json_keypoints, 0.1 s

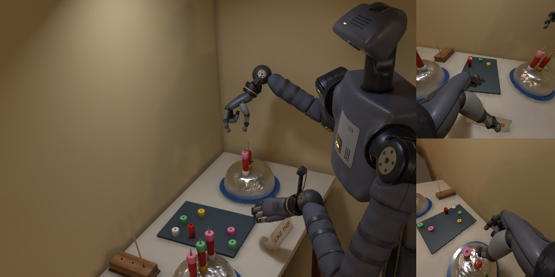R 336 -516 1077, 5 40 -92, 99 -15 0, 28, tips 15 17 124, 15 76 126, 7 43 74, -10 41 65, -22 40 59. L 271 -197 926, -14 -65 -75, -98 22 0, 96, tips 15 12 123, 21 -106 124, 4 -106 125, -13 -107 122, -28 -104 102. Camera 559 1065 1907, -6 -88 -48, -99 11 -7
{"right": {"points": [329.6, -563.6, 1187.4, 312.7, -512.7, 1077.5, 359.7, -519.7, 1077.3], "thumb": [15.0, 17.3, 124.3], "index": [15.3, 76.2, 125.7], "middle": [6.7, 43.4, 74.3], "ring": [-10.3, 41.1, 64.7], "little": [-21.7, 40.0, 58.6]}, "left": {"points": [287.9, -119.5, 1015.6, 213.9, -184.9, 926.0, 327.2, -210.0, 925.9], "thumb": [15.1, 12.0, 123.1], "index": [21.1, -105.7, 124.2], "middle": [4.0, -106.2, 125.3], "ring": [-12.5, -106.9, 121.5], "little": [-28.1, -104.4, 102.2]}}

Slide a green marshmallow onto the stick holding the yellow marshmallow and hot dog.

{"right": {"points": [371.3, -533.9, 1176.5, 353.5, -482.6, 1066.8, 401.0, -488.7, 1066.7], "thumb": [15.2, 17.0, 124.2], "index": [15.3, 76.3, 125.7], "middle": [6.7, 43.4, 74.5], "ring": [-9.7, 40.1, 66.1], "little": [-21.7, 39.0, 59.4]}, "left": {"points": [288.4, -119.6, 1015.5, 214.3, -184.9, 926.0, 327.6, -210.1, 925.8]}}
